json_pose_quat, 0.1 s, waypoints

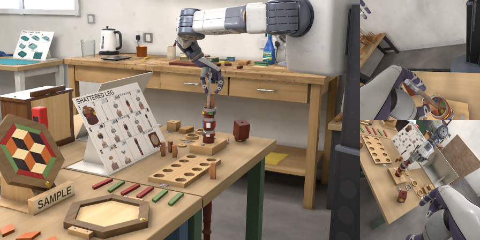R 400 -331 370, 0 0 -100, 62 78 0, 43, tips 15 7 124, 15 87 126, 6 44 74, -10 40 66, -22 39 59. L 551 23 232, -13 13 -98, 56 82 3, 26, tips 15 -26 124, 24 -68 126, 7 -68 125, -10 -40 66, -21 -39 59. Base. Camera -873 1467 587, 73 -65 -23, -67 -75 0
{"right": {"position": [0.400, -0.331, 0.370], "rotation": [0.001, 0.331, 0.944, 0.000], "gripper": 0.043, "thumb": [0.015, 0.007, 0.124], "index": [0.015, 0.087, 0.126], "middle": [0.006, 0.044, 0.074], "ring": [-0.010, 0.040, 0.066], "little": [-0.022, 0.039, 0.059]}, "left": {"position": [0.551, 0.023, 0.232], "rotation": [0.084, -0.293, -0.952, -0.043], "gripper": 0.026, "thumb": [0.015, -0.026, 0.124], "index": [0.024, -0.068, 0.126], "middle": [0.007, -0.068, 0.125], "ring": [-0.010, -0.040, 0.066], "little": [-0.021, -0.039, 0.059]}, "base": [0.000, 0.000, 0.000]}

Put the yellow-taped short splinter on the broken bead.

{"right": {"position": [0.399, -0.331, 0.369], "rotation": [0.002, 0.332, 0.943, -0.002], "gripper": 0.044, "thumb": [0.015, 0.006, 0.124], "index": [0.014, 0.087, 0.126], "little": [-0.021, 0.039, 0.059]}, "left": {"position": [0.555, 0.013, 0.239], "rotation": [0.080, -0.291, -0.952, -0.048], "gripper": 0.033, "thumb": [0.015, -0.023, 0.124], "index": [0.024, -0.071, 0.126], "middle": [0.007, -0.071, 0.125], "ring": [-0.010, -0.041, 0.065]}}
